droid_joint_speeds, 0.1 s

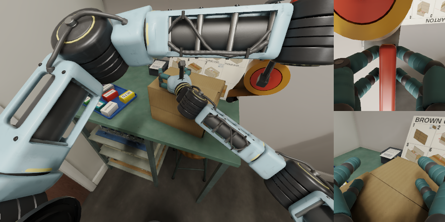R joints 59 3 -65 88 -6 -46 148, 613 162 220, 84 52 -11, 53 -85 -1, 77, tips 18 -47 131, 19 47 131, -19 48 131, -19 -48 131. L joints 115 2 -86 87 46 -81 -12, 564 -116 386, 93 -15 -34, 17 98 5, 15, tips 18 13 131, 19 -17 131, -19 -17 131, -19 14 131. Torso joints 662. Base. Head 18 46. Camera 130 25 514, 66 22 -72, 31 -95 0

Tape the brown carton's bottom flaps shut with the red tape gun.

[0.00, 0.00, 0.00, 0.00, 0.00, 0.00, 0.00, 0.30, 0.000, 0.000, 0.000, 0.000, 0.000, 0.000, 0.000, 0.000, 0.000, 0.000, 0.000, 0.000, -0.16, 0.26, -0.17, 0.38, -0.20, 0.04, 0.15, 1.00, 0.000, 0.000, 0.000, 0.000, 0.000, 0.000, 0.000, 0.000, 0.000, 0.000, 0.000, 0.000, 0.000, 0.000, 0.000, 0.00, 0.00, 0.00]
